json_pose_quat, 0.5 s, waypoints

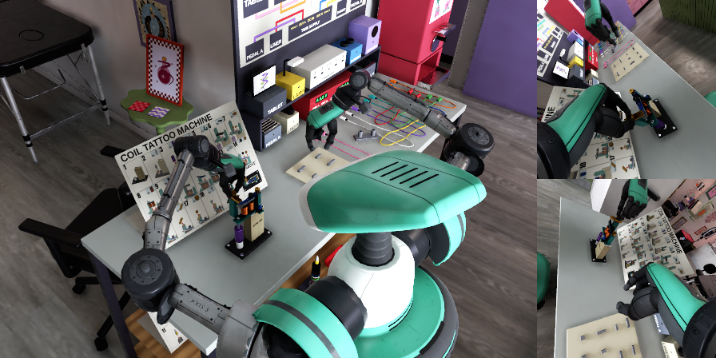R 424 -366 1120, 0 0 -100, 59 81 0, 15, tips 15 26 125, 15 68 125, 6 43 74, -10 40 66, -21 39 59. L 486 -75 1103, 0 0 -100, -1 100 0, 2, tips 15 -35 124, 16 -59 125, 7 -44 71, -10 -40 63, -21 -39 57. Base. Camera -223 566 1950, 51 -56 -65, -74 -67 0
{"right": {"position": [0.424, -0.366, 1.120], "rotation": [0.002, -0.309, -0.951, 0.000], "gripper": 0.015, "thumb": [0.015, 0.026, 0.125], "index": [0.015, 0.068, 0.125], "middle": [0.006, 0.043, 0.074], "ring": [-0.010, 0.040, 0.066], "little": [-0.021, 0.039, 0.059]}, "left": {"position": [0.486, -0.075, 1.103], "rotation": [0.001, 0.005, -1.000, -0.002], "gripper": 0.002, "thumb": [0.015, -0.035, 0.124], "index": [0.016, -0.059, 0.125], "middle": [0.007, -0.044, 0.071], "ring": [-0.010, -0.040, 0.063], "little": [-0.021, -0.039, 0.057]}, "base": [0.000, 0.000, 0.000]}

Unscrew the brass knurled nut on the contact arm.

{"right": {"position": [0.423, -0.366, 1.120], "gripper": 0.014, "ring": [-0.010, 0.040, 0.065]}, "left": {"position": [0.484, -0.075, 1.103], "rotation": [0.002, 0.510, -0.860, 0.000], "gripper": 0.000, "thumb": [0.015, -0.042, 0.122], "index": [0.017, -0.052, 0.122], "middle": [0.007, -0.044, 0.065], "ring": [-0.010, -0.040, 0.059], "little": [-0.021, -0.040, 0.053]}}
